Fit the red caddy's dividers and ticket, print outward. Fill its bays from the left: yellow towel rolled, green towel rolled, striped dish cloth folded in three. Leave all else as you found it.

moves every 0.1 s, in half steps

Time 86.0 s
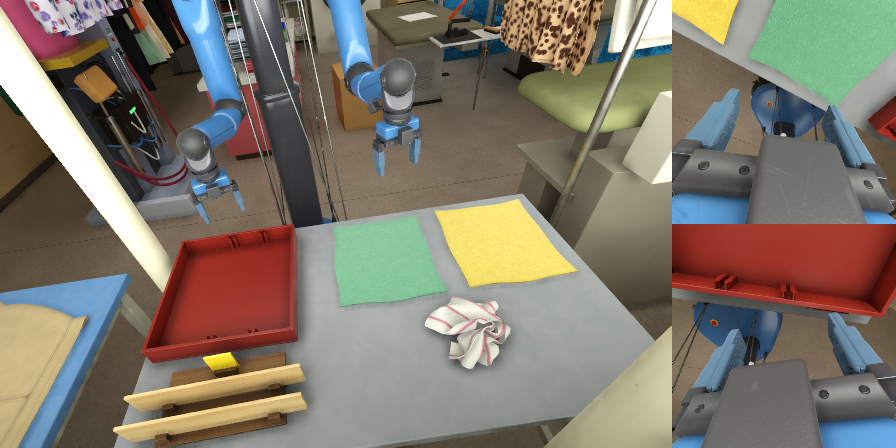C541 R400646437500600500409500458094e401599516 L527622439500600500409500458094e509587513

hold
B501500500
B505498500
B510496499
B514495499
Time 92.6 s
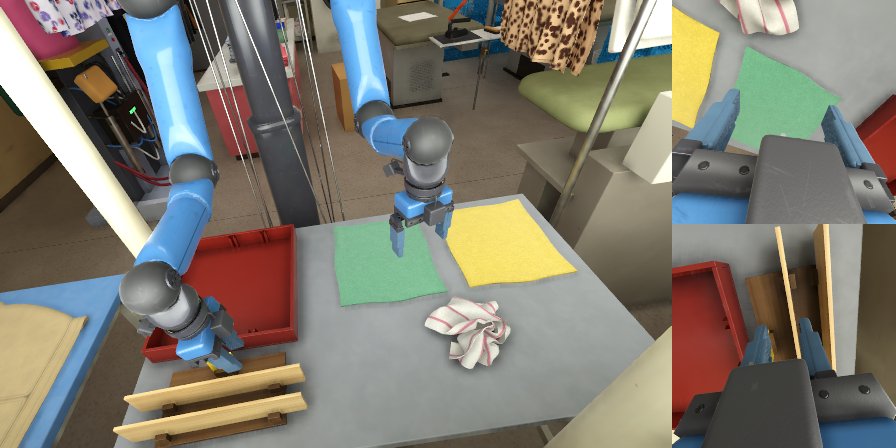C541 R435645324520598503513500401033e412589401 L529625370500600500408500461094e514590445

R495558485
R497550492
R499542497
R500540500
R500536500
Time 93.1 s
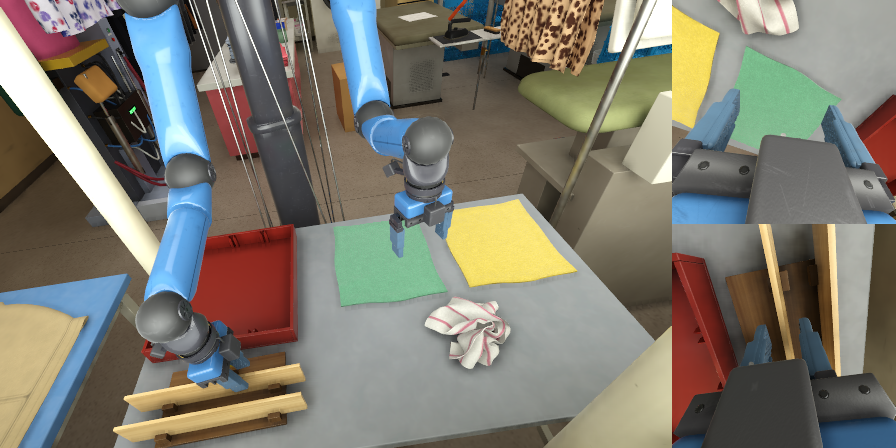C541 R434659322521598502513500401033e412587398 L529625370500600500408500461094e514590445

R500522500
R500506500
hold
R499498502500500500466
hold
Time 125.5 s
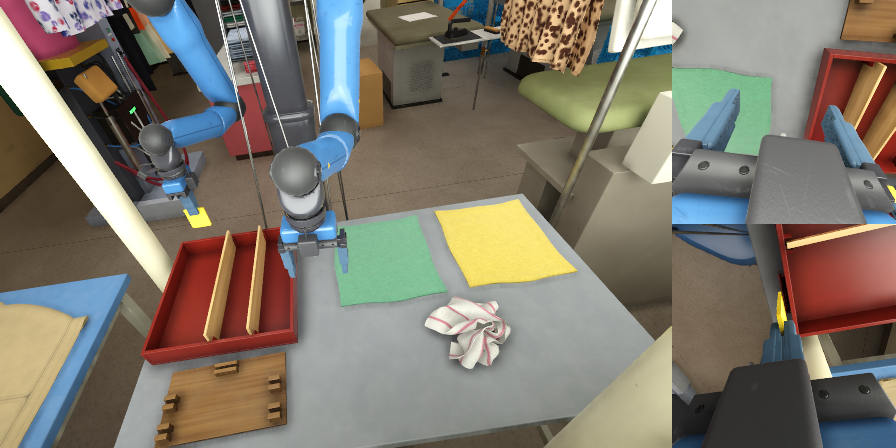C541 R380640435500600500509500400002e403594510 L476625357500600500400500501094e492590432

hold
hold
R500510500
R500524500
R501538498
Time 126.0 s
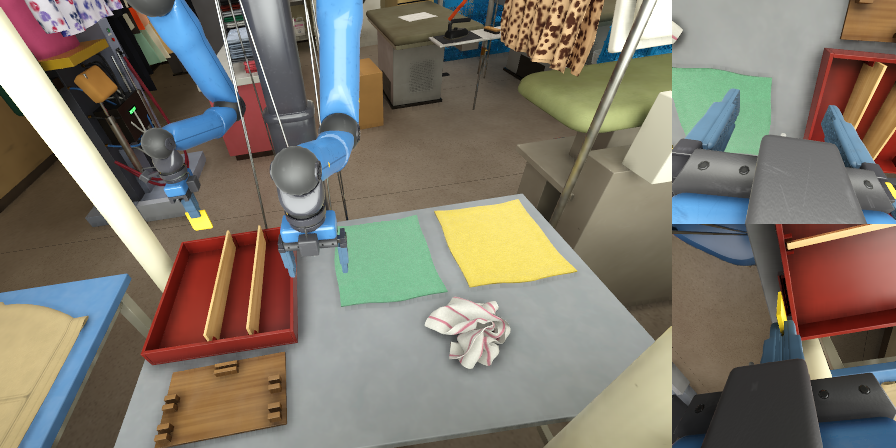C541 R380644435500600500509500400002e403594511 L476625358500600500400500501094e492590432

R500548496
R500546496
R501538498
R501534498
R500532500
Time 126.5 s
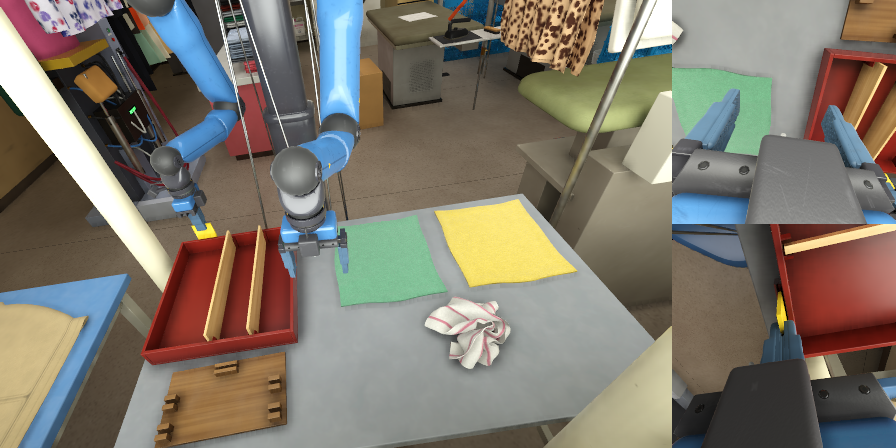C541 R380656434500600500509500400002e403594511 L477625358500600500400500500094e492590432

R500530500
R500528500
R499520502
R499514502
hold
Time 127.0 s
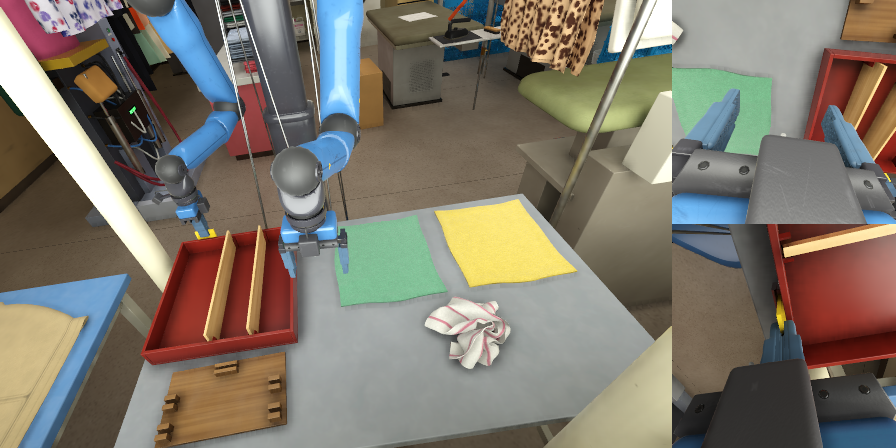C541 R380661434500600499509499400002e403594510 L477625358500600500400500500094e492590432

hold
hold
hold
R500500500500500500500
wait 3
R500500500500500500527
hold
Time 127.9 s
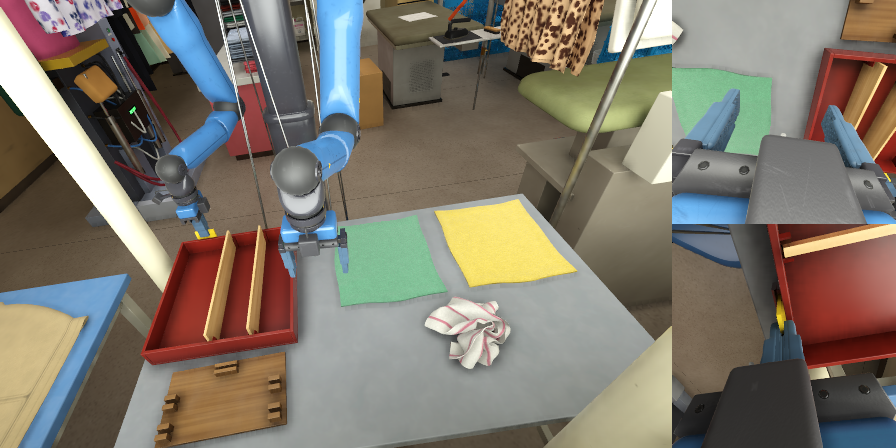C541 R380661434500600499509499400002e403594510 L477625358500600500400500501094e492590432

hold
hold
hold
hold
R500486500
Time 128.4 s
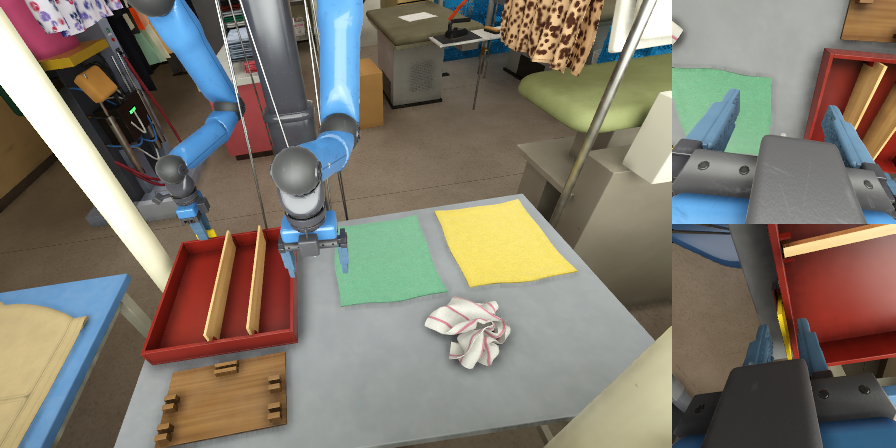C541 R380661434500600499509499400029e403594510 L477625358500600500400500501094e492590432

R502456501 L500500500
R508438501 L501502498500506500492
R525446501500502500503 L500508496500520500500
R543466499500506500505 L500514494498532499480
R559486497498508499500 L501520492498542499500
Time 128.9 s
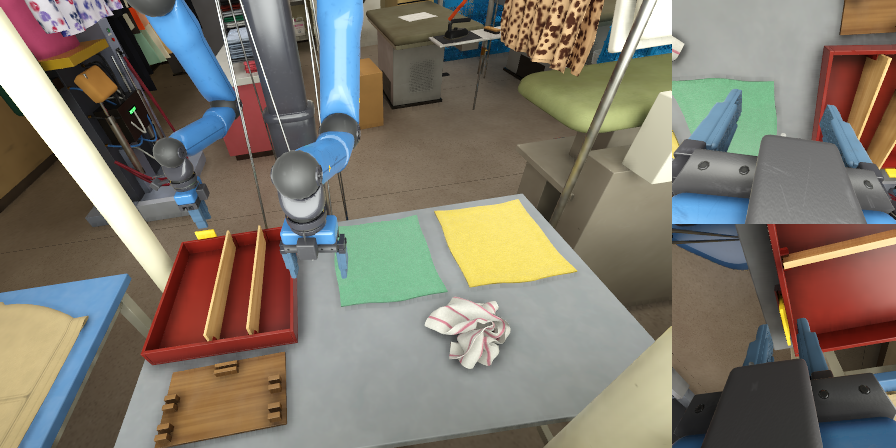C541 R386649434499600499507499400029e399594513 L477627357500600500401500514082e492590432

R568498496498508499508 L501524492499550497480
R571500495498508499500 L501524492497552497500
R573500494498508499500 L503524497496550499488
R571502495499508497500 L506524507498550499500
R568502496499508497504 L508524518498550499491
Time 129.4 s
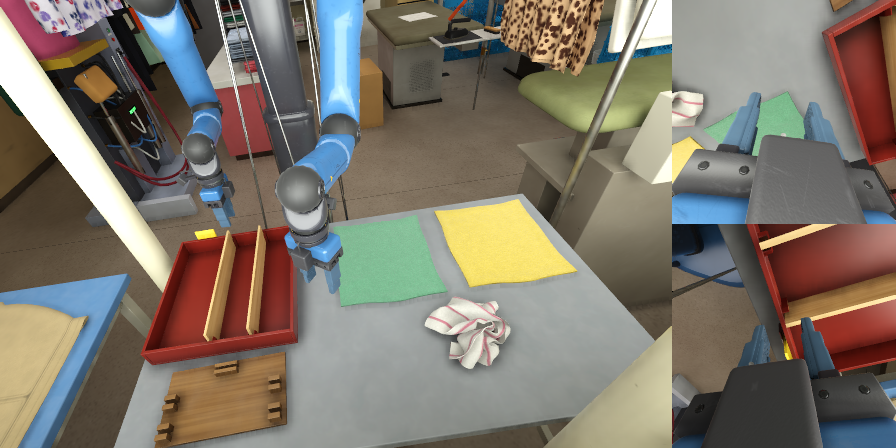C541 R405649432499600497500497400037e383594511 L477634356501600497419502559050e492591434

R568500496498506499500 L509522531498548499500
R566500495498506499500 L514522548499546497500
R563502497499508497500 L517522562499544497500
R563500497499508497500 L518520576498544499500
R562500496498506499500 L521520590498542499500
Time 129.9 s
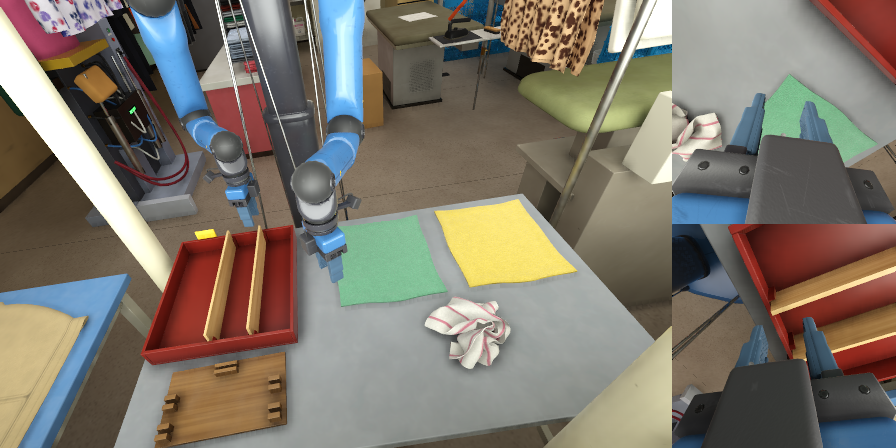C541 R423649431499600495493495400041e377597499 L481640370501600495453504588041e496598450

R559500497498506499500 L525520602498542499500
R557500496498506499500 L527520609499542497500
R555500496500506500500 L526520611501540498500
R555500496501506498500 L526520611501540498500
R555500497499506497500 L527520609498540499500
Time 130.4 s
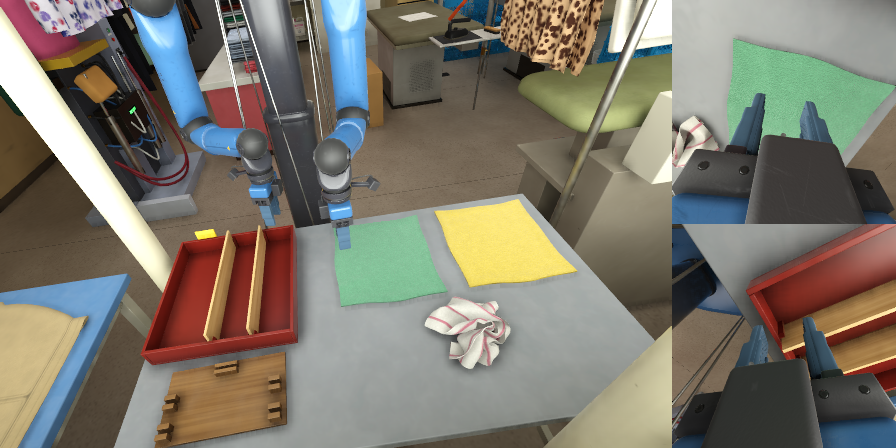C541 R439649430499600494487494401041e381600487 L488645400500600494491506599041e501601481

R552500499498506499500 L524518606498538499500
R546498498498504499500 L521516591501532498500
R533498498 L514512563501522498500
R518500498500502500500 L509508538500514500500
R507500498
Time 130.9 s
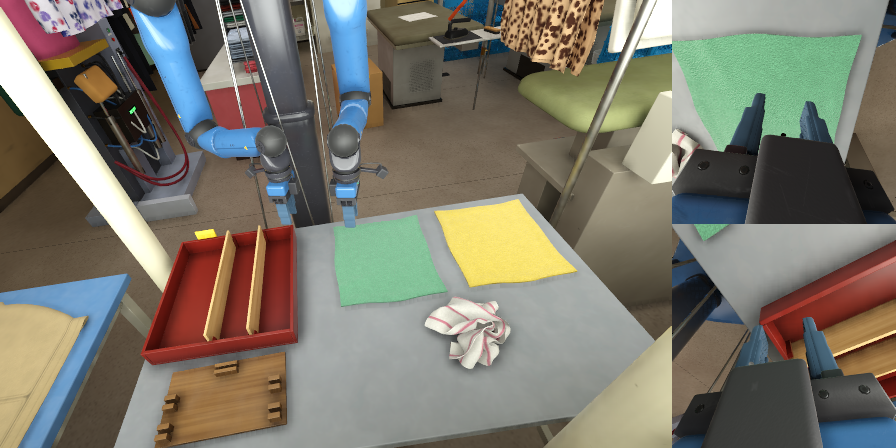C541 R449649429498600493483493402041e387601481 L494649421499600493517507598041e504597504

L499500502
hold
R500500500
B500501500
B500505502
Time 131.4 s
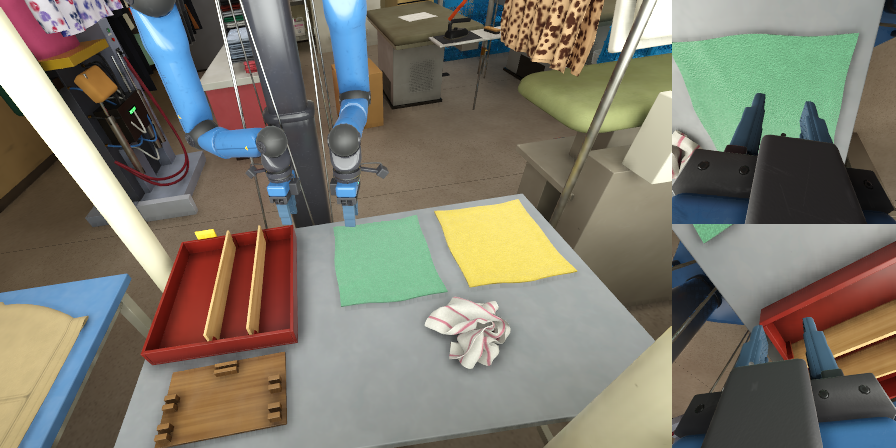C541 R449649429499600493483493402041e387601481 L494649421499600493517507598041e504597504

B499511504
B499517505
B499523507
B498528510
B497533511
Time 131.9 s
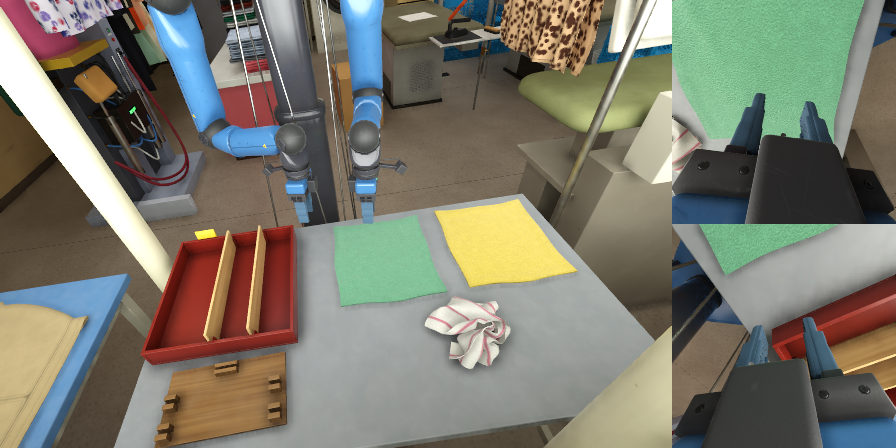C541 R463649430499600493486493401041e398601480 L508649423499600493514507599041e514597506

B497539513
B497543514
B497546515
B496549516
B496552517
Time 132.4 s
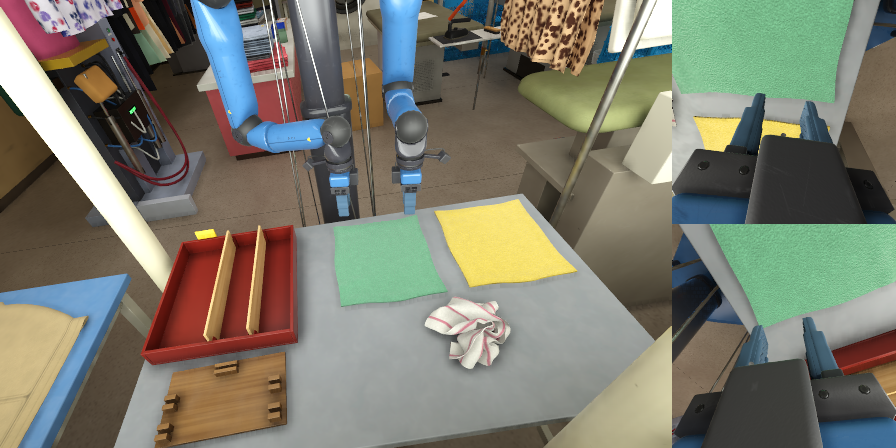C541 R492649433499600493491493401041e423601480 L537649429499600493509507599041e538597512

B496553518
B496554519
B496554518
B496554518
B496553518
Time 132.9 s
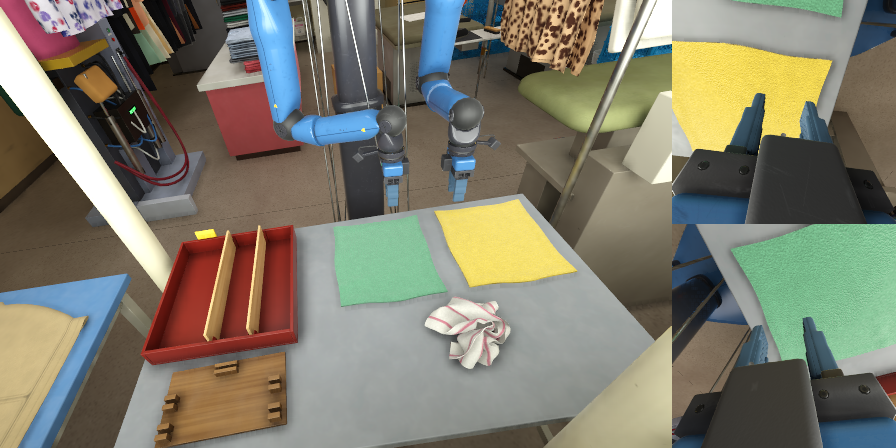C541 R527649439500600493498493400041e454601481 L572649438500600493502507600041e567597521

B496551517
B496548516
B497544515
B497540513
B498536512
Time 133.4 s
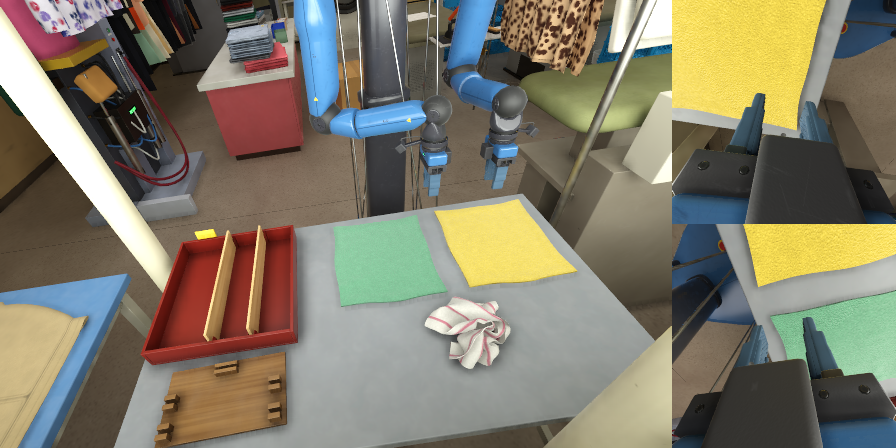C541 R555649446500600493504493400041e481601483 L600649448500600493496507600041e591597530

B498532511
B498526509
B498521507
B499514505
B500508502
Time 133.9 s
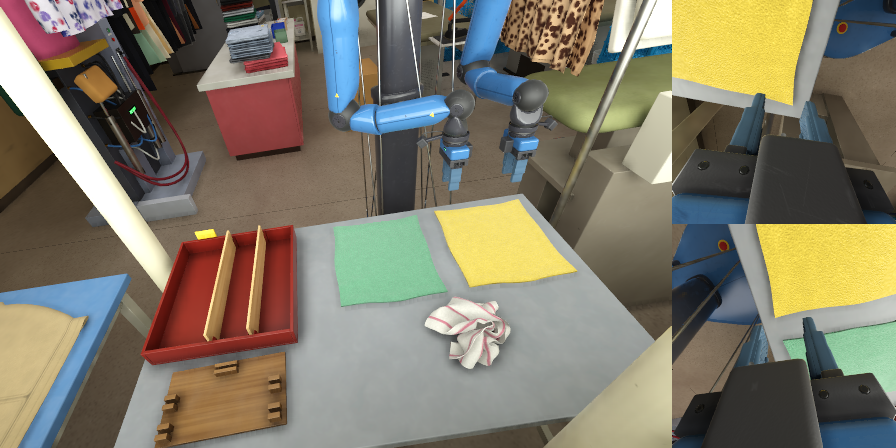C541 R568649450500600493507493401041e495601485 L613649453500600493493507600041e603597536

hold
hold
hold
hold
hold
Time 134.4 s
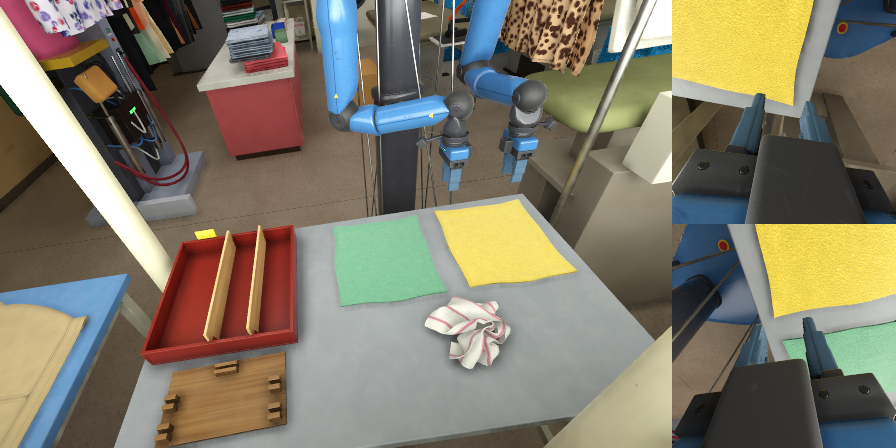C541 R568649450500600493507493400041e495601485 L613649453500600493493507600041e603597536

hold
R500504500 L500504500
R498510499e500510500 L498510499e500510500
R498512499e500516500 L498512499e500514500
hold
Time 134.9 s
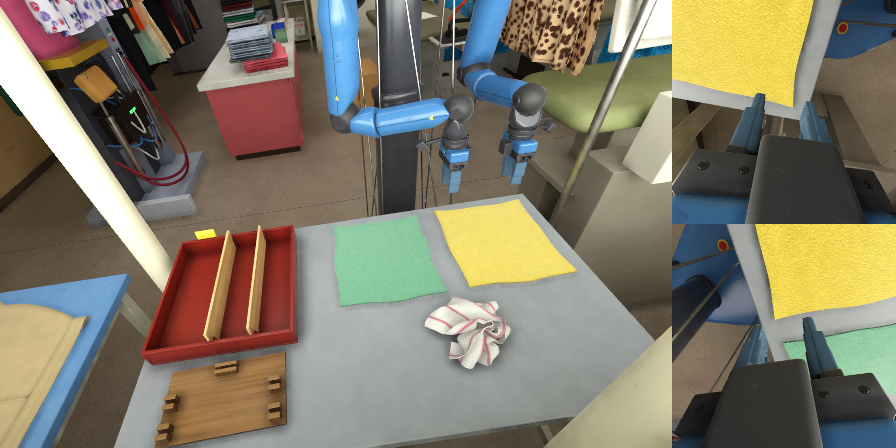C541 R568651450500600493507493400041e495603486 L613651453500600493493507600041e604599536

hold
hold
hold
hold
R500508500 L500508500
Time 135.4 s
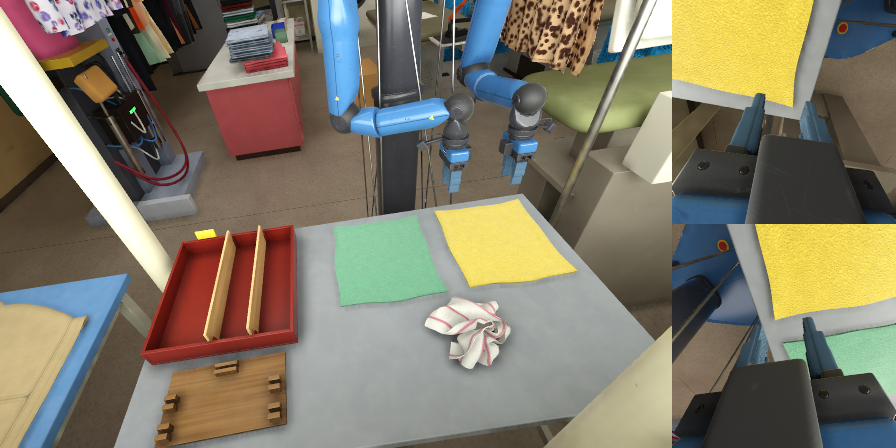C541 R568651450500600493507493401041e495603485 L613651453500600493493507600041e604599536

R503520499 L503518499
R504536500 L506534500
R507550498498500499500 L507550498498500499500
R509562499498502499500 L509562499
R509566499 L509566499498502499500
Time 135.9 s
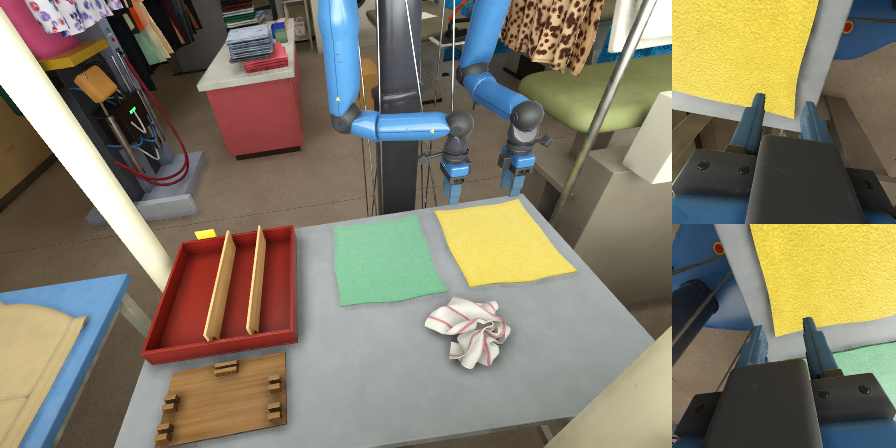C541 R570665450500600492506492400041e496603485 L615664453501600492493508599041e603599536

R507560498498500499500 L507562498
R505554498 L505554498498500499500
R503544499498500499500 L503544499
R500536500498500499490 L502536501497500501490
R499520502 L500520500
